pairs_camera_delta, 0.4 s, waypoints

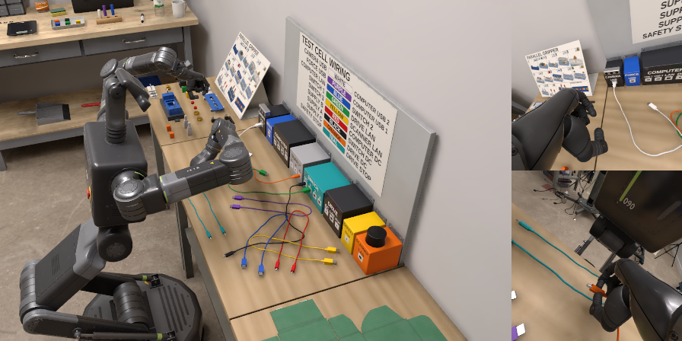R -193 52 1848, 5 86 52, -88 28 -38, 0, tips 17 39 104, 19 58 107, 6 45 63, -10 43 56, -22 42 51. L -222 -293 1984, 20 87 44, -63 46 -62, 12, tips 17 -28 107, 17 -66 108, 6 -43 74, -10 -40 66, -21 -39 59. Base. Camera 1183, 0 -81 -59

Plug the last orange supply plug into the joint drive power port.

R: position x=+0 y=+0 z=+0 thumb thumb_x=+4 thumb_y=+17 thumb_z=-10 index index_x=+4 index_y=-20 index_z=-14 middle middle_x=+0 middle_y=+0 middle_z=+0 ring ring_x=+0 ring_y=+0 ring_z=+0 little little_x=+1 little_y=-1 little_z=+0 | L: position x=+0 y=+0 z=+0 grip=-1 thumb thumb_x=+0 thumb_y=+0 thumb_z=+0 index index_x=+0 index_y=+0 index_z=+0 middle middle_x=+0 middle_y=+0 middle_z=+0 ring ring_x=+0 ring_y=+0 ring_z=+0 little little_x=+1 little_y=+0 little_z=+0 | base forward=+0 left=+0 turn_left=+0.0
